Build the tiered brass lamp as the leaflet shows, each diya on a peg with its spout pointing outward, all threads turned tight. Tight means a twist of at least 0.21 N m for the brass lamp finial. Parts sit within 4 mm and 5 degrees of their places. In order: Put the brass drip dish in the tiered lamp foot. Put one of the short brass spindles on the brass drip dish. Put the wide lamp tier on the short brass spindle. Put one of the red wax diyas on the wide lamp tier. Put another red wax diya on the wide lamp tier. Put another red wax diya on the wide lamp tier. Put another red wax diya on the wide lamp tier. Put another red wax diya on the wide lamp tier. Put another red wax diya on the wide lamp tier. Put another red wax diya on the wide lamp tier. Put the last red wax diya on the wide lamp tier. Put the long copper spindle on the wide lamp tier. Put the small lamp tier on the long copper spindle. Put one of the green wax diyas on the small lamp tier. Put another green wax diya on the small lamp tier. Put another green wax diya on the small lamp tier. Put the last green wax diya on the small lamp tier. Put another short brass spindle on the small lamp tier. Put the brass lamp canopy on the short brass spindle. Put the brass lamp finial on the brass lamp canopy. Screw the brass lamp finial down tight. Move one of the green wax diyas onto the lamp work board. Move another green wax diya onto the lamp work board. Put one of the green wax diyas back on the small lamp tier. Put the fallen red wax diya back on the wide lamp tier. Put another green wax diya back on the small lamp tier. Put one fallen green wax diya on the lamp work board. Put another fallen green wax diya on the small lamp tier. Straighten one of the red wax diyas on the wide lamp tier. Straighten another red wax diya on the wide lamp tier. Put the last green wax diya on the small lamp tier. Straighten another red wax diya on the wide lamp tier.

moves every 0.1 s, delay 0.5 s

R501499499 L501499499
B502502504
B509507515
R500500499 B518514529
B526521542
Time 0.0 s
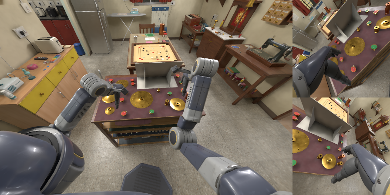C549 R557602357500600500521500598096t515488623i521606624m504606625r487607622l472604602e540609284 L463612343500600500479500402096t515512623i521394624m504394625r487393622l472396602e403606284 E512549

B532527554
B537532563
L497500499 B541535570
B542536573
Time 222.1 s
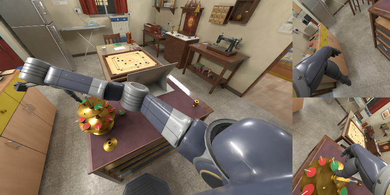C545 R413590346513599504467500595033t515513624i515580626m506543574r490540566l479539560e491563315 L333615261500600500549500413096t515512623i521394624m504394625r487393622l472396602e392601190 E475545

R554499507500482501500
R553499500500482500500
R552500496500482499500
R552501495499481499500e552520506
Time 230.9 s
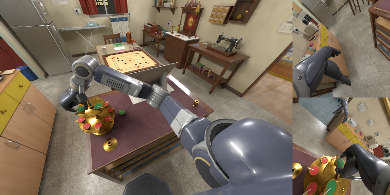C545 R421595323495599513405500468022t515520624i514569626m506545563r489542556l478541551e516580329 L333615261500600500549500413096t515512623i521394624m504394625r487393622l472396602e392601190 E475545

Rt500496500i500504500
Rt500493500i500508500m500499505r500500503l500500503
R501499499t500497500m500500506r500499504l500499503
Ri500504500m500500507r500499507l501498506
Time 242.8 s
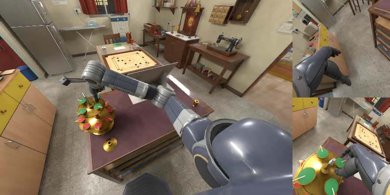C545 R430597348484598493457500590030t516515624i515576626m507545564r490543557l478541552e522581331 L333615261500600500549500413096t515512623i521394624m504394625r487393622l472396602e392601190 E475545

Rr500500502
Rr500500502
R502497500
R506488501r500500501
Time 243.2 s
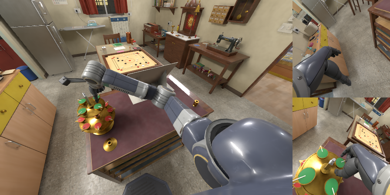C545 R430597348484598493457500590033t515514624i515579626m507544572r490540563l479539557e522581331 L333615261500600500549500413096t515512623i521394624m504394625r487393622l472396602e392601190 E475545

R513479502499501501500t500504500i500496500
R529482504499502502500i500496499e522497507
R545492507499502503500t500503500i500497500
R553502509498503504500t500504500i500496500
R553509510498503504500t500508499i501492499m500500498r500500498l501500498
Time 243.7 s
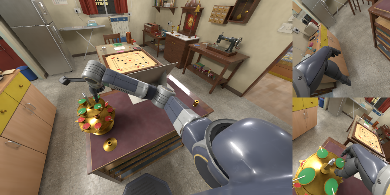C545 R431595348484598493457500590032t515514624i515579626m507544574r490540566l478539559e522580331 L333615261500600500549500413096t515512623i521394624m504394625r487393622l472396602e392601190 E475545

R552513509498503503500t500501500i500501500m500500501r500500501l501500500e545526492
R551513509498503503500t500498500i500503500r500500501e546523489
R552513509498503504500r500500501e545524484
R552513509498503504500e542525479
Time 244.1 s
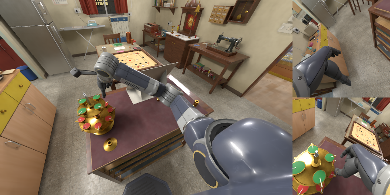C545 R444590351480598492459499591027t515517624i515576625m507544574r490540566l478539559e531580333 L333615261500600500549500413096t515512623i521394624m504394625r487393622l472396602e392601190 E475545

R552513509498503504500e539525475
R552513509499503503500e536523472
R552513509499503503500e532522469
R551513509498503504500e528521467
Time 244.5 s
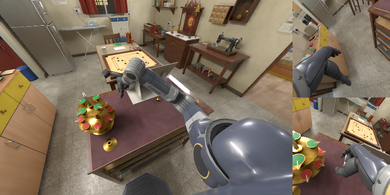C545 R466596355474596490464500593025t515519624i515575625m507543574r490540566l479539559e551591330 L333615261500600500549500413096t515512623i521394624m504394625r487393622l472396602e391601190 E475545

R552514509498503504500e524520467
R552513509499503503500e519518467
R552513509499503503500e515515469
R551513509499503504500e512513470
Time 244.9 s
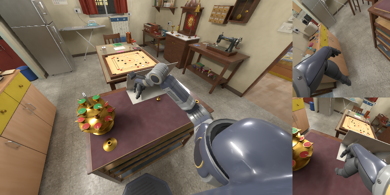C545 R488602359468594490468499595026t515518624i515576625m507544575r490540566l479539559e568603319 L333615261500600500549500413096t515512623i521394624m504394625r487393622l472396602e391601190 E475545

R551513509499503504500e510511473
R552513509499503504500e508508477
R552514509499503504500e507505481
R552514509499504503500
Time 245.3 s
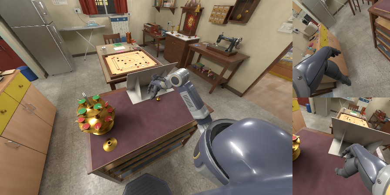C545 R510608363462592489473500596026t515518624i515576625m507544575r490540566l479539559e579612304 L333615261500600500549500413096t515512623i521394624m504394625r487393622l472396602e391601190 E475545

R551513509499504503500
R551513509499503504500
R551513509499503504500
R552513509499503504500e510493496
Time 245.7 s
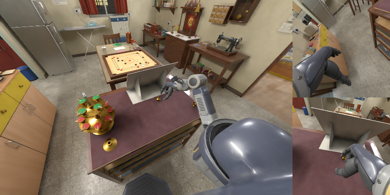C545 R532613367456589490477500597026t515518624i515576625m507544575r490540566l479539559e583617292 L333615261500600500549500413096t515512623i521394624m504394625r487393622l472396602e391601190 E475545

R551513508499503504500e512491498
R551513508500503503500
R551513509500503503500
R551513509500504504500
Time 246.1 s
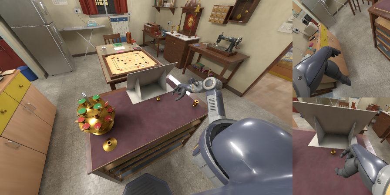C545 R556620372449586491482500598026t515518624i515576625m507544575r490540566l479539559e586617285 L333615261500600500549500413096t515512623i521394624m504394625r487393622l472396602e391601190 E475545

R550514508499504504500
R547515508499503503500
R537516506500502502500
R524515503500502502500
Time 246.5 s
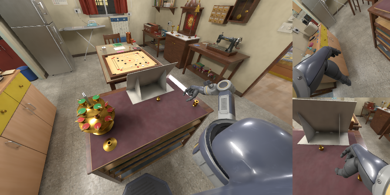C545 R576625375444583492486500599026t515518624i515576625m507544575r490540566l479539559e590614285 L333615261500600500549500413096t515512623i521394624m504394625r487393622l472396602e391601190 E475545

R511509501
R504502500
hold
hold
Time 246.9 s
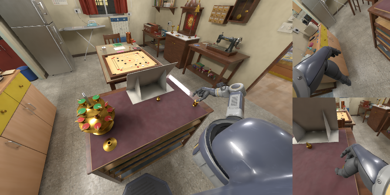C545 R596631379439579494491500600026t515518624i515576625m507544575r490540566l479539559e594607290 L333615261500600500549500413096t515512623i521394624m504394625r487393622l472396602e391601190 E475545

hold
hold
R499500499
hold
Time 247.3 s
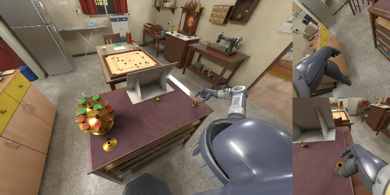C545 R601635380438578495492500600026t515518624i515576625m507544575r490540566l479539559e596604293 L333615261500600500549500413096t515512623i521394624m504394625r487393622l472396602e391601190 E475545

hold
R500500498
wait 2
R501509499
R502519498e499502498
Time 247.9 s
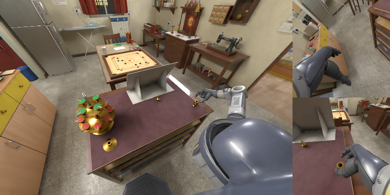C545 R600635380438579495492500600026t515518624i515576625m507544575r490540566l479539559e595604293 L333615261500600500549500413096t515512623i521394624m504394625r487393622l472396602e391601190 E475545

R501524498
R501521498
R500512499
hold
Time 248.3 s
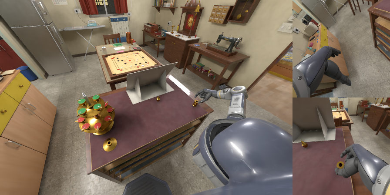C545 R600635380438579495492500600026t515518624i515576625m507544575r490540566l479539559e595605292 L333615261500600500549500413096t515512623i521394624m504394625r487393622l472396602e391601190 E475545

hold
R500499499t500504500i500496500
Rt500505500i500495500
Ri500495500
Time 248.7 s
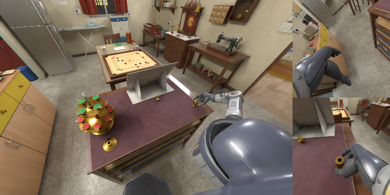C545 R601645379438578495492500600026t515518624i515576625m507544575r490540566l479539559e594606292 L333615261500600500549500413096t515512623i521394624m504394625r487393622l472396602e391601190 E475545

Rt500504500i500495500
Rt500503500i500495500
Rt500503500i500495500
Rt500503500i500495500
Rt500501500i500498500
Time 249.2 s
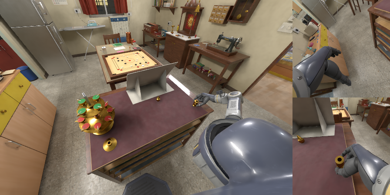C545 R601645379438579495492500600021t515522624i515572625m507544575r490540566l479539559e594606293 L333615261500600500549500413096t515512623i521394624m504394625r487393622l472396602e391601190 E475545

Rt500506499i501493498m500500498r500500499
Rt501512497i502488496m500500497r500500497l500500497
Rt501515496i502485495
Ri502487496m500500497r500500497
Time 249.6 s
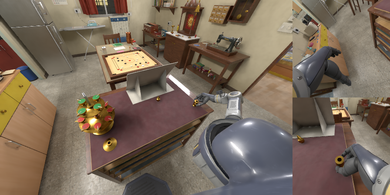C545 R601645379438579495492500600017t515524624i515568626m507544575r490540566l479539559e594606292 L333615261500600500549500413096t515512623i521394624m504394625r487393622l472396602e391601190 E475545

Rt501515496i502486496m500500497r500500497l501500498
Rm500500497l501501498
Rt501512497i501488497m500500497r500500497l501501498
Rt500507499i500493499m500500497r500500497l500500498
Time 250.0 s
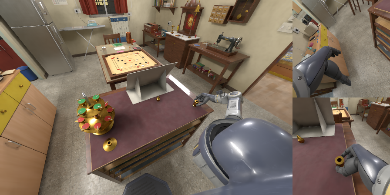C545 R601645379438579495492500600015t515525624i516566625m507544572r490540564l479539558e594606292 L333615261500600500549500413096t515512623i521394624m504394625r487393622l472396602e391601190 E475545

Rt501506499i500494499m500500497l500500498
Rm500500497r500501498
Rm500501498l500501499
hold
hold
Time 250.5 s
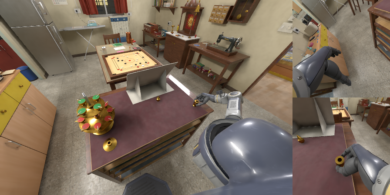C545 R601645379438578495492500600014t515526624i516566625m507544568r490540560l479540554e594606292 L333615261500600500549500413096t515512623i521394624m504394625r487393622l472396602e391601190 E475545

R500492499r499501499
R498484499
R492473497
R484466495500499500500
